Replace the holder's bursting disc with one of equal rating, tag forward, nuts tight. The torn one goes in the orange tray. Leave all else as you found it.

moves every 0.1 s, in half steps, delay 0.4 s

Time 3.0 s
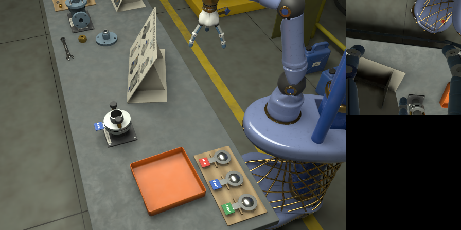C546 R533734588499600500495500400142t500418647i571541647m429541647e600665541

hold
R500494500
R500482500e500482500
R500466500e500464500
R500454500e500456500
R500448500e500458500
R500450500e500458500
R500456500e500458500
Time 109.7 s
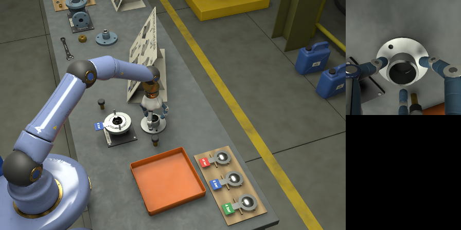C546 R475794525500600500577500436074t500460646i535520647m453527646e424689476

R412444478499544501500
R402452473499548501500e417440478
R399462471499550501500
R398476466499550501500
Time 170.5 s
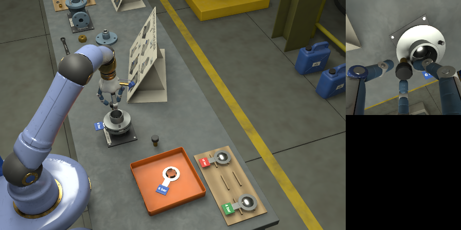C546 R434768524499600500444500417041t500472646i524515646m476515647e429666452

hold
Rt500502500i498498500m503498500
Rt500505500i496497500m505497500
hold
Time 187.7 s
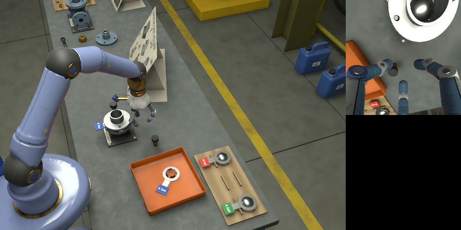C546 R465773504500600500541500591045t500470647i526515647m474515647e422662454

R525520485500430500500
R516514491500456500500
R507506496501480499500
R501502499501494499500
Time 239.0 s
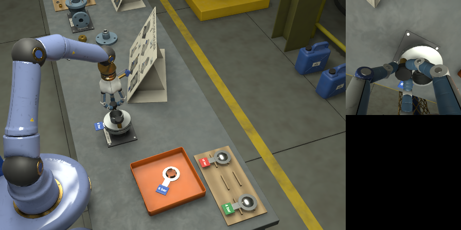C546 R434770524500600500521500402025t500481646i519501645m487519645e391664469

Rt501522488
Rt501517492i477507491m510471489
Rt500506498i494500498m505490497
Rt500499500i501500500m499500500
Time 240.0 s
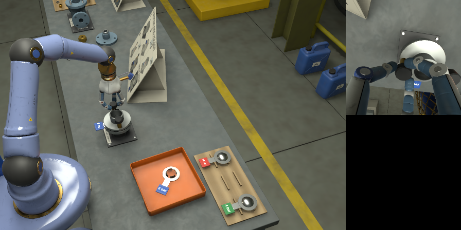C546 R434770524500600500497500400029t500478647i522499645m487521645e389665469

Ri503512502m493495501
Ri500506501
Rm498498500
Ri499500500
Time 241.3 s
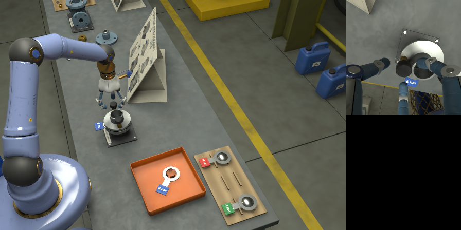C546 R433767523500600500512500401060t500462647i532519647m468519647e390664468

R479434454499400501500
R478440452499408501500
R479446457499420501500
R484460468499442501500
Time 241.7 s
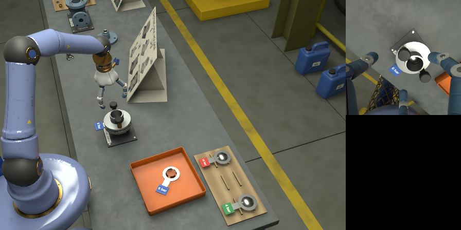C546 R432755520500600501570500429104t500440647i552530647m448530647e391657460

R491476481499462501500
R496490490497482500500
hold
R500500500499500501500
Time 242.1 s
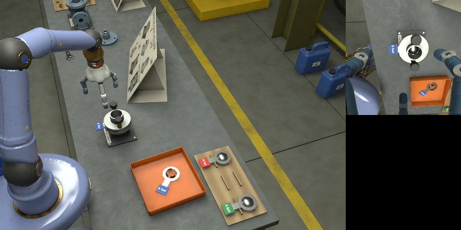C546 R427742510500600501599500486120t500432647i559533647m441534647e392648445

hold
R500500500
hold
hold
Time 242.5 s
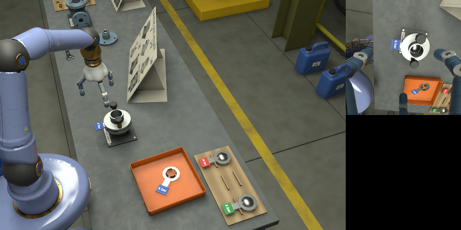C546 R426740508500600500600500498120t500432647i559533647m441534647e392646441

hold
hold
hold
hold
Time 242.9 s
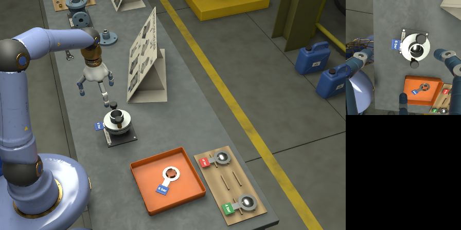C546 R426740508500600500600500498120t500432647i559533647m441534647e392646441

hold
hold
hold
hold
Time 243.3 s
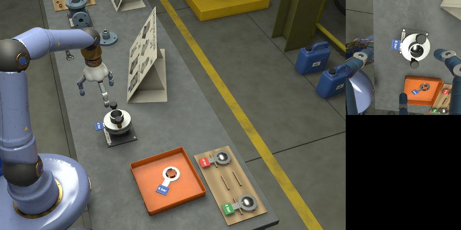C546 R426740508500600500600500498120t500432647i559533647m441534647e392646441

done
